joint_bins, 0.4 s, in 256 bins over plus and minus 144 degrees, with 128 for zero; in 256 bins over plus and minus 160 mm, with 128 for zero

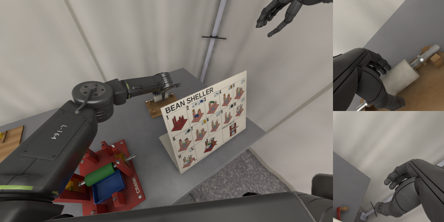R joints 108 71 -67 93 95 -76 5, 531 -361 1159, 28 10 -96, 90 33 29, 35, tips 12 15 104, 18 63 105, 3 63 105, -11 64 102, -23 65 92. L joints 86 -1 -107 54 58 -68 88, 657 -22 779, 0 0 -100, -94 -33 0, 56, tips 13 -5 104, 17 -74 105, 4 -73 105, -10 -74 102, -23 -74 92. Torso joints 602. Base. Camera 131 -9 1268, 64 -6 -77, -9 -100 0

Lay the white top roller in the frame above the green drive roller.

128 128 128 128 128 128 128 111 128 128 128 128 128 128 128 128 128 128 128 128 128 128 128 128 128 128 128 128 128 128 145 128 123 128 128 132 128 128 132 128 128 132 128 128 132 128 128 128 128 128
